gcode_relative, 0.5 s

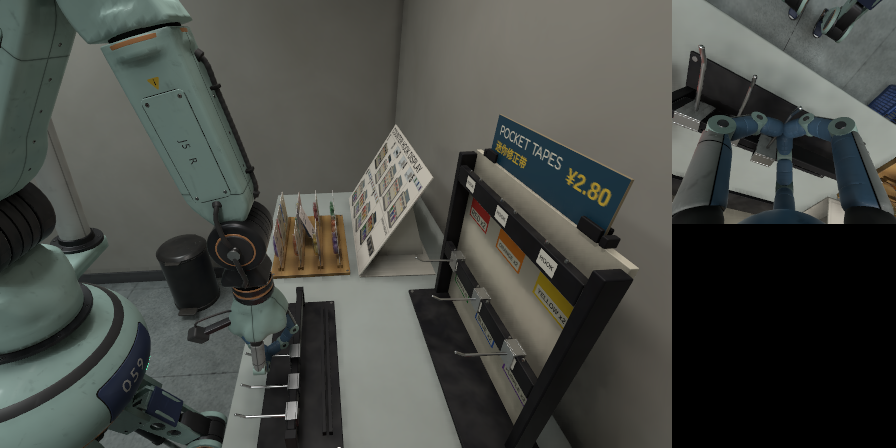R 312 -14 47, 0 -1 -100, 1 100 -1, 0, tips 0 -9 131, 5 4 132, -6 5 131. Base. Camera 420 -374 530, 4 85 -53, 100 -6 -2

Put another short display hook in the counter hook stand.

G91 G1 X15.6 Y11.3 Z65.2
M100 (thumb) 0.0 -4.9 3.5
M100 (index) 6.9 3.1 6.1
M100 (middle) -5.9 3.1 5.4
